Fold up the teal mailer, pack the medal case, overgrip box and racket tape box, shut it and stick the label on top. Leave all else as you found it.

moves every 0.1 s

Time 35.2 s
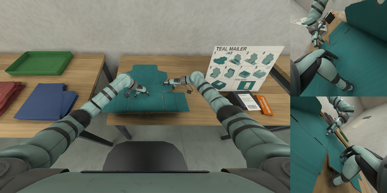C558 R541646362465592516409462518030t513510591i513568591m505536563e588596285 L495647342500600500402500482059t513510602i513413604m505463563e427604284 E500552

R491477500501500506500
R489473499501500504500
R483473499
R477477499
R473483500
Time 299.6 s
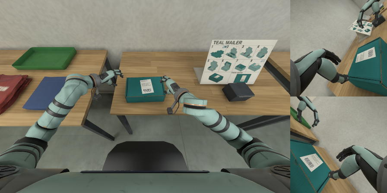C558 R525603329478582553469443576045t513510605i517568605m504568606e603607254 L463603340534587537441550436045t513490605i517433605m504432605e392603256 E500552

R500498498 L499498497
R500499498
R500499498
hold
L501499499
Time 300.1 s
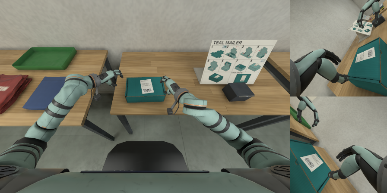C558 R525603328478582553469443576045t513510605i517568605m504568606e603607254 L463603340534587537441550436045t513490605i517433605m504432605e392603256 E500552

hold
hold
hold
hold
L500499499
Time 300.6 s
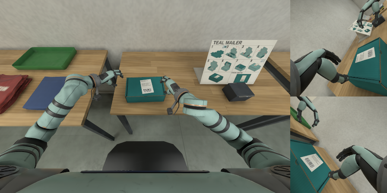C558 R525603328478582553469443576045t513510605i517568605m504568606e603607254 L463603340534587537441550436045t513490605i517433605m504432605e392603256 E500552

done
